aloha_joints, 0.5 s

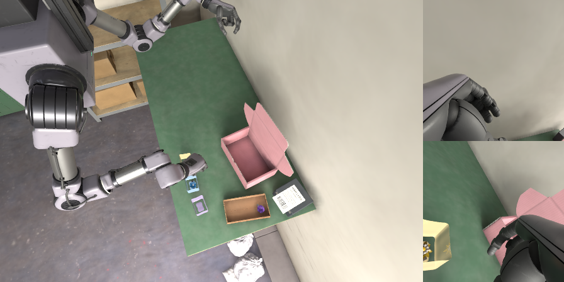R joints -30 16 124 33 -51 -42, 331 -266 104, 22 -6 -97, 74 66 13, 25, tips 15 19 124, 23 74 126, 5 44 75, -11 40 66, -27 38 59. L joints 27 17 105 57 -79 36, 600 189 391, 0 -81 -59, -100 0 0, 31, tips 15 -24 124, 23 -70 125, 5 -70 125, -11 -40 66, -27 -37 59. Torso joints 634. Base. Camera 332 -619 1057, 8 44 -90, 97 -25 -3
[0.473, 0.296, 1.841, 0.991, -1.385, 0.633, 0.32, 0.015, -0.024, 0.124, 0.023, -0.070, 0.125, 0.005, -0.070, 0.125, -0.011, -0.040, 0.066, -0.027, -0.037, 0.059, -0.517, 0.279, 2.169, 0.571, -0.898, -0.733, 0.26, 0.015, 0.019, 0.124, 0.023, 0.074, 0.126, 0.005, 0.044, 0.075, -0.011, 0.040, 0.066, -0.027, 0.038, 0.059, 0.634, 0.000, 0.000, 0.000]

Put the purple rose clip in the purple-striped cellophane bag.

[0.473, 0.297, 1.840, 0.992, -1.385, 0.633, 0.32, 0.015, -0.024, 0.124, 0.022, -0.070, 0.126, 0.005, -0.070, 0.126, -0.011, -0.040, 0.065, -0.027, -0.037, 0.059, -0.327, 0.543, 1.920, 0.701, -0.751, -0.676, 0.27, 0.015, 0.018, 0.124, 0.023, 0.075, 0.126, 0.005, 0.044, 0.075, -0.012, 0.040, 0.066, -0.027, 0.038, 0.059, 0.634, 0.000, 0.000, 0.000]
